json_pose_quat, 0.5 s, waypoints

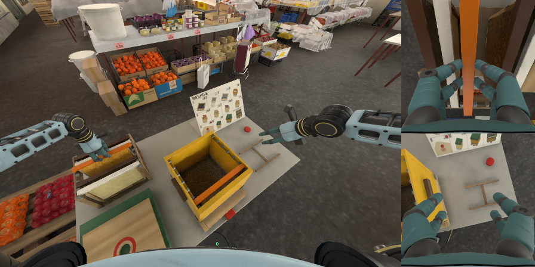R 492 -309 1078, 48 17 -86, 34 -94 0, 84, tips 19 -50 131, 19 50 131, -19 50 131, -19 -50 131. L 466 467 958, 0 0 -100, -83 -55 0, 15, tips 19 16 130, 19 -15 130, -19 -15 130, -19 16 130. Base. Head 0 50. Camera 133 2 1520, 64 0 -77, 0 -100 0
{"right": {"position": [0.492, -0.309, 1.078], "rotation": [0.045, -0.949, -0.169, -0.262], "gripper": 0.084, "thumb": [0.019, -0.050, 0.131], "index": [0.019, 0.050, 0.131], "middle": [-0.019, 0.050, 0.131], "ring": [-0.019, -0.050, 0.131]}, "left": {"position": [0.466, 0.467, 0.958], "rotation": [0.001, 0.882, -0.472, -0.001], "gripper": 0.015, "thumb": [0.019, 0.016, 0.130], "index": [0.019, -0.015, 0.130], "middle": [-0.019, -0.015, 0.130], "ring": [-0.019, 0.016, 0.130]}, "base": [0.000, 0.000, 0.000], "head": [0.000, 0.873]}

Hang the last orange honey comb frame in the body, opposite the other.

{"right": {"position": [0.490, -0.310, 1.078], "rotation": [0.046, -0.949, -0.169, -0.262], "gripper": 0.085, "thumb": [0.019, -0.051, 0.131], "index": [0.019, 0.051, 0.131], "middle": [-0.019, 0.051, 0.131], "ring": [-0.019, -0.051, 0.131]}, "left": {"position": [0.466, 0.463, 1.125], "gripper": 0.000, "thumb": [0.019, -0.013, 0.113], "index": [0.019, 0.027, 0.098], "middle": [-0.019, 0.027, 0.098], "ring": [-0.019, -0.027, 0.098]}}
